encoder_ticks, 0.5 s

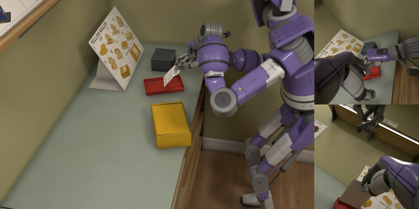R joints 1 10 -11 129 -34 -18 37, 464 -141 956, 81 5 -58, 58 3 82, 0, tips 15 42 124, 23 52 126, 7 53 125, -10 43 56. L joints 78 25 -51 128 60 -92 23, 382 -32 1052, 0 0 -100, -50 87 0, 43, tips 15 -18 124, 24 -76 125, 6 -76 125, -10 -40 66. Torso joints 463. Base. Camera 481 1386 1921, 5 -79 -61, -100 -3 -4
2060,2156,1929,3511,1666,1841,2470,0,15,42,124,23,52,126,7,53,125,-10,43,56,2941,2328,1473,3505,2735,998,2306,43,15,-18,124,24,-76,125,6,-76,125,-10,-40,66,463,0,0,2048

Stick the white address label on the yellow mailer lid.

2103,2327,1727,3561,1318,1543,2843,0,15,54,120,22,45,123,6,48,122,-10,43,56,2942,2328,1473,3505,2735,997,2306,42,15,-18,124,24,-76,125,6,-76,126,-10,-40,66,463,0,0,2048
